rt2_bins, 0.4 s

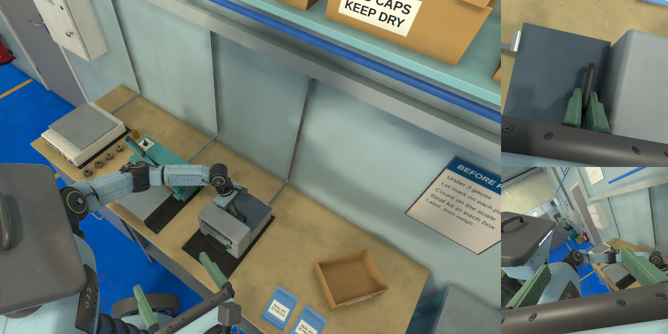R 343 -60 1520, -45 88 -13, 88 42 -21, 110. L 505 386 889, 27 -28 -92, -71 -71 1, 10. Camera 427 -250 2078, 12 58 -81, 99 -15 3

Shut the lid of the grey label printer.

0 128 128 128 128 128 128 0 127 126 112 128 128 128 255
